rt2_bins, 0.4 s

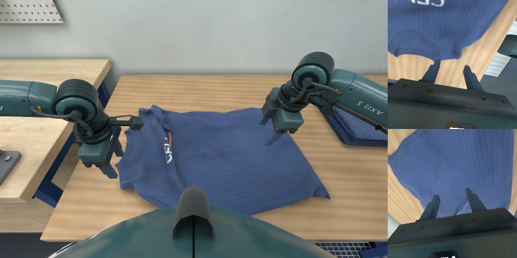R 451 -210 924, 13 11 -99, -99 1 -13, 62. L 356 205 904, 0 0 -100, -100 -1 0, 56. Base. Head 0 48. Camera 108 0 1315, 67 0 -74, 0 -100 0

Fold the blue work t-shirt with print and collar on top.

0 112 81 123 120 139 128 104 128 129 130 128 128 128 126 128 128 128 128 128
